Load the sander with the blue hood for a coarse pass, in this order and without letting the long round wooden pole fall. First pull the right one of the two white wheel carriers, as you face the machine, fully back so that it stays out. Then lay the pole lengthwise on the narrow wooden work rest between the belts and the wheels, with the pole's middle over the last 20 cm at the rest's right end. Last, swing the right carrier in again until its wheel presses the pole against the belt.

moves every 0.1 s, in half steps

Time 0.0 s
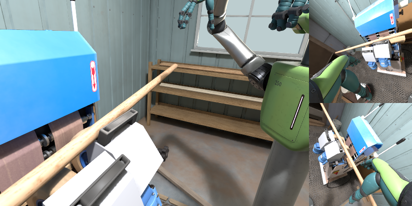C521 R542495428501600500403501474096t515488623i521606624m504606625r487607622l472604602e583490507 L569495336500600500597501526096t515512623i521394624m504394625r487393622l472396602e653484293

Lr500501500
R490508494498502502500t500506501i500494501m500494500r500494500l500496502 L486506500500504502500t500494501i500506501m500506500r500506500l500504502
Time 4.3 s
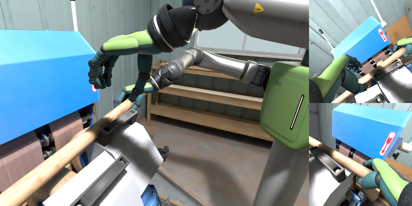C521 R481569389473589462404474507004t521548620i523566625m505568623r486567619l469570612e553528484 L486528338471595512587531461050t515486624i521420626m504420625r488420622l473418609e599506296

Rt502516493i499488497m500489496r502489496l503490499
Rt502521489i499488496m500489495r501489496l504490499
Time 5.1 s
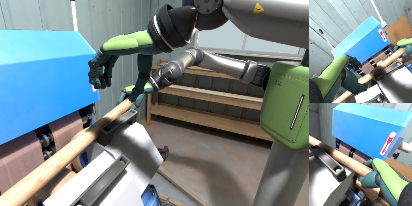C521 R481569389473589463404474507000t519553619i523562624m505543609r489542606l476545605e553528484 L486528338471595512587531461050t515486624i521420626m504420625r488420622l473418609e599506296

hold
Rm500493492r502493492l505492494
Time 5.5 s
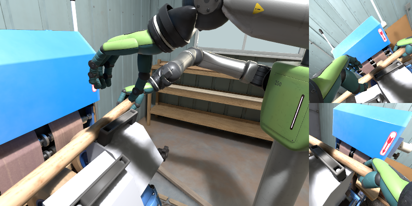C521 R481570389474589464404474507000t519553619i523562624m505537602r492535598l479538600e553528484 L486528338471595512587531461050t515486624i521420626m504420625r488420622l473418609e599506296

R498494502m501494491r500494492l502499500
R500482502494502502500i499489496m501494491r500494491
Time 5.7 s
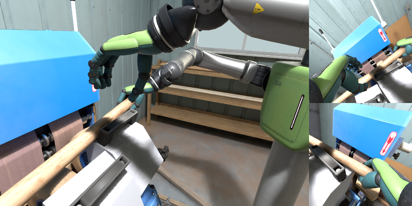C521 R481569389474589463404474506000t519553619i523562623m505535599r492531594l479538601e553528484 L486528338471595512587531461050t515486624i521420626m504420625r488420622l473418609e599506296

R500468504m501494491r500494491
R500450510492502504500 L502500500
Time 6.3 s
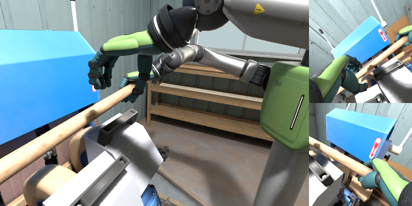C521 R481559398472588462404473510000t518552619i523561623m506534598r491527584l479538602e556524493 L486528337471595512587531461050t515486624i521420626m504420625r488420622l473418609e599506296

R501500584486506504500 L500502506
R503500580e528508568 L502512520
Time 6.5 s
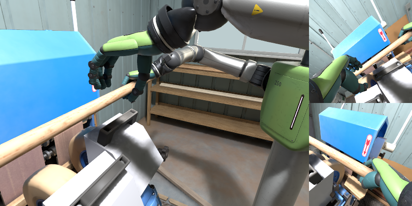C521 R481560410470587461405473513000t519552619i523561623m506534598r490527583l479538602e559526501 L486528338471595512587531461050t515486624i521420626m504420625r488420622l473418609e599506296

R503500580490504502500e530506562 L504524540
R503498574490504502500e528510556 L506534558
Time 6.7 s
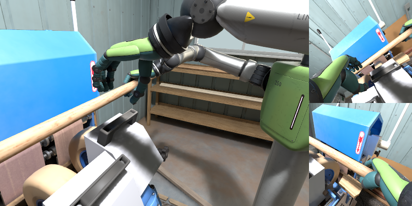C521 R481561418470587461405474515000t518552619i523561623m506534598r490527583l479538601e562525507 L486532344471595512587531461050t515486624i521420626m504420625r488420622l473418609e599505297

R502496564490504504500e526514550 L506540566
R502494554e522516542 L504544566
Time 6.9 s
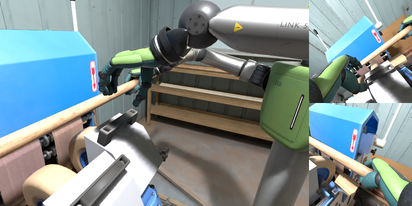C521 R481561425469587462405474516000t519552619i523561623m506534598r490527583l479538601e565526512 L487536351471595512587531461050t515486624i521420626m504420625r488420622l473418609e598504298

R502496546490502504500e520516536 L502548564500502500500
R500496538488502504500e516514528 L496558550e478508514
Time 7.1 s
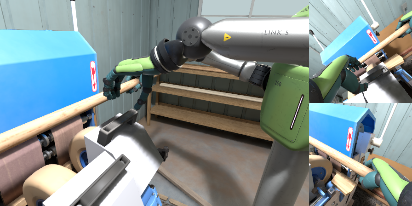C521 R481562429469587462405474517000t519552619i523561623m506534598r490527583l479538601e567527516 L487542358472595512586531461050t515486624i521420626m504420625r488420622l473418609e596503301

R500496526e512510522 L490566532e474526508
R502492514488500506500e508508514 L486564520e474536502
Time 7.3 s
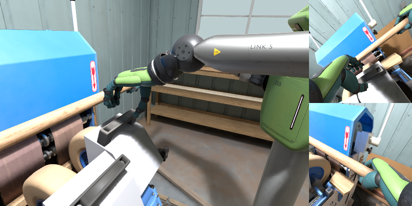C521 R481562432469587461405474518000t519552619i523561623m506534598r490527583l479538601e568527517 L485550360472595512587531461050t515486624i521420626m504420625r488420622l473418609e594506302

Re504510508 L486554512e476538498
L488542506e482534498
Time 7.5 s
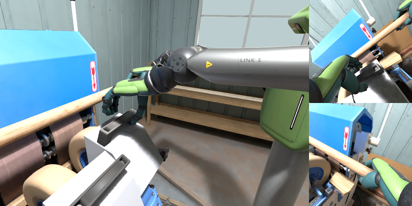C521 R481562432469586461405474518000t519552619i523561623m506534598r490527583l479538601e569527518 L484555362472595512587531460050t515486624i521420626m504420625r488420622l473418609e591510302

L492530502e488524498
L496516502
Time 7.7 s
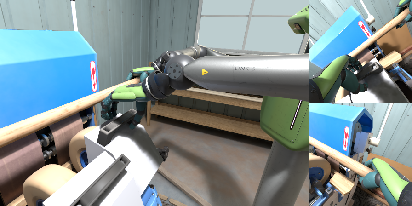C521 R481562432469586460405474518000t519552619i523561623m506534598r490527583l479538601e569527518 L483558362472595512587531461050t515486624i521420626m504420625r488420622l473418609e590513302

L500504500
hold
hold
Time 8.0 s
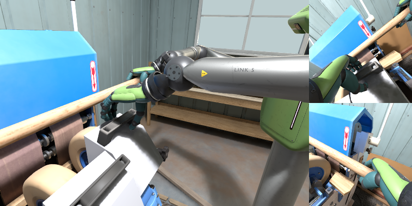C521 R481562432469586461405474518000t519552619i523561623m506534598r490527583l479538601e569527518 L483558362472595513587531461050t515486624i521420626m504420625r488420622l473418609e589513302

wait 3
R500490500 L502498500
hold
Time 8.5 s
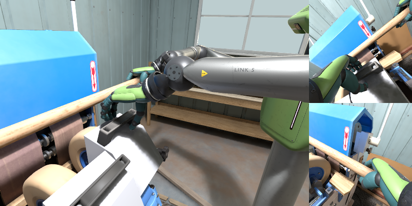C521 R481562432469586461405474518000t519552619i523561623m506534598r490527583l479538601e569527518 L483558362472595513587531461050t515486624i521420626m504420625r488420622l473418609e589513302

R502492502490500506500
hold
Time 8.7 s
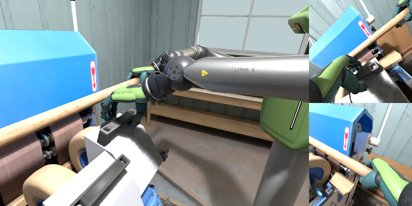C521 R481562432468586461405473518000t519552619i523561623m506534598r490527583l479538601e569527518 L483558362472595513587531461050t515486624i521420626m504420625r488420622l473418609e589513301

hold
Lt500495500i500505500m500505500r500505500l500504500
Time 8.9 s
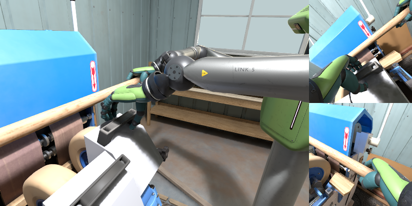C521 R481562432468586460405473518000t519552619i523561623m506534598r490527583l479538601e569527518 L483558362472595513587531461050t515486624i521420626m504420625r488420622l473418609e589513301

hold
Lt500495500i500505500m500505500r500505500l500504500
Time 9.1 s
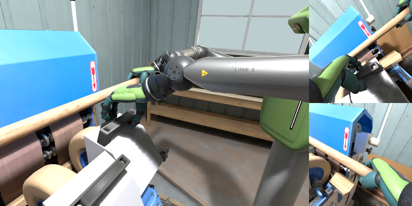C521 R481562432468586460405473518000t519552619i523561623m506534598r490527583l479538601e569527518 L483558362472595513587531461044t515483625i521424626m504424625r488423622l473421609e589513301

Lt500496500i500506500m500505500r500505500l500504500
Lt500496500i500506500m500505500r500505500l500504500
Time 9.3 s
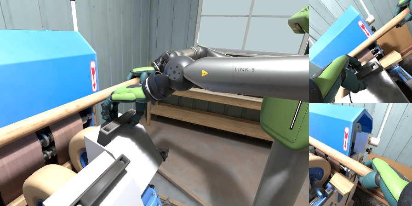C521 R481562432468586460405473518000t519552619i523561623m506534598r490527583l479538601e569527518 L483558362472595513587531461039t515480625i521427626m504426625r488426622l473423609e589513301

Lt500496500i500506500m500505500r500505500l500504500
Lt500496500i500506500m500505500r500505500l500504500
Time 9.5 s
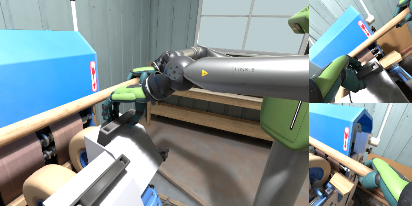C521 R481562432468586460405473518000t519552619i523561623m506534598r490527583l479538601e569527518 L483558362472595513587531461033t515478625i521431626m504430625r488429622l473426609e589513301

Lt500495500i500506500m500505500r500505500l500504500
Lt500495500i500506500m500505500r500505500l500504500
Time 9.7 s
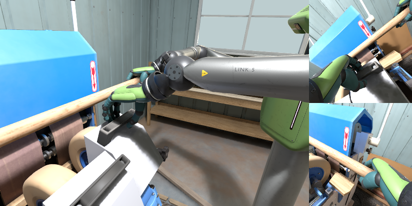C521 R481562432468586460405473518000t519552619i523561623m506534598r490527583l479538601e569527518 L483558362472595513587531461027t515476625i521434626m504433625r488432622l473428609e589513301

Lt500495500i500502500m500505500r500505500l500505500
Lt500495500m500503500r500505500l500505500
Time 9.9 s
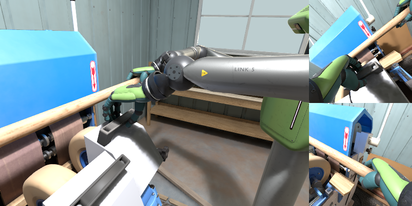C521 R481562432468586460405473518000t519552619i523561623m506534598r490527583l479538601e569527518 L483558362471595513586531461024t515474625i521435626m504435626r488435622l473431609e589513302

Lt500493498i500506498m500502499r500501500l500508500
Lt501482494i500512496m500504497r500503499l500507500
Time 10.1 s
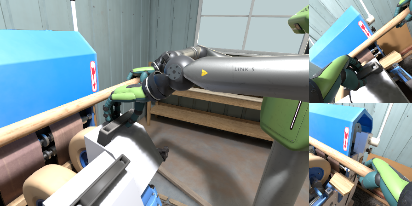C521 R481562432468586460405473518000t519552619i523561623m506534598r490527583l479538601e569527518 L483558362471595513586531461023t515473625i521435626m504435626r487435622l472435609e589513302

Lt503472489i499517494m500508496r500505498
L506502498t503471489i499518494
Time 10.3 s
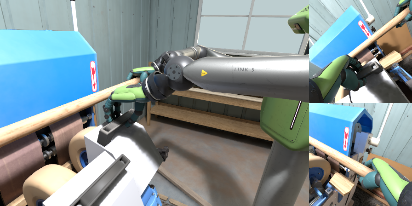C521 R481562432468586460405473518000t519552619i523561623m506534598r490527583l479538601e569527518 L483558362472595512586531460021t515472624i521436626m504435625r487435622l472438610e589513302

L514504496502500504500m500508497l501503499
L524506490504498506500
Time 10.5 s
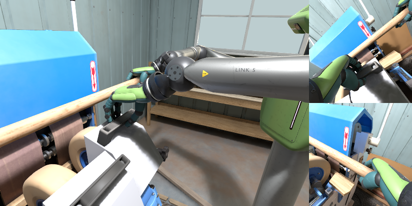C521 R481562432468586460405473518000t519552619i523561623m506534598r490527583l479538601e569527518 L483558362470594513586533460020t515470624i521435626m504435625r487435622l472438610e590513301

L534512484506498508500t503474490i499520493m501510497r501506498
L542518480506498510500t503474489i499520493m501510496r501506498l500503499
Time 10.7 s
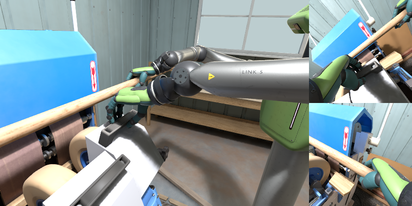C521 R480562432468586460405473518000t519552619i523561623m506534598r490527583l479538601e569527518 L485559361466593515584537461020t515469624i521434626m504433626r487433622l472437609e593512298

L548520478508498512500
L550524478508498512500
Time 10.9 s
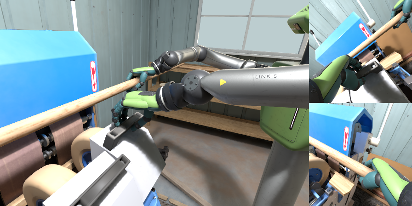C521 R481562432468586460405473518000t519552619i523561623m506534598r490527583l479538601e569527518 L489560359461591517582542462020t515468623i521433626m504433626r487433622l472437609e597512295

L550526478508500512500
L548526480508500512500t503476491i499521493m500512496l500503500e538554448
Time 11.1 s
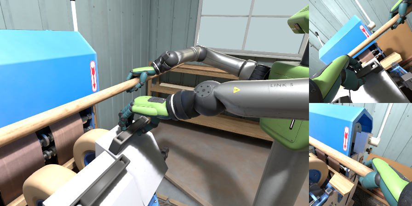C521 R481562432468586460405473518000t519552619i523561623m506534598r490527583l479538601e569527518 L493563357456588519580548463020t515468623i521433626m504433626r487433622l472437609e601515289

L542526482508498510500e534554454
L532520486506498508500t503474490m500510497r501505498e528544466
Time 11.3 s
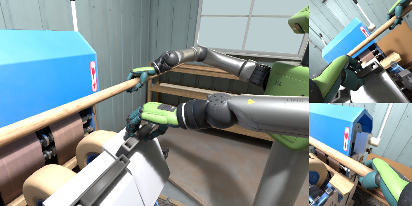C521 R481562432468586460405473518000t519552619i523561623m506534598r490527583l479538601e569527518 L498565355452585521578552464020t515471624i520436626m504435625r487435622l473439609e605521284

R500492502 L522516490504500506500t503471488i500517494m500507497r500503499e522532476
L514510494504500504500e514520486
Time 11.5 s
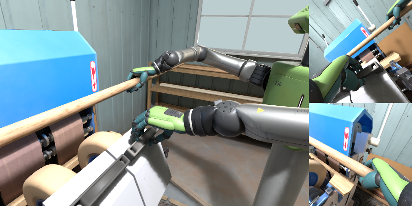C521 R481562432468586460405473518000t519552619i523561623m506534598r490527583l479538601e569527518 L500566354450584522576555465020t515471624i521436626m504435626r488435621l473439609e607525281

Le506508494
hold
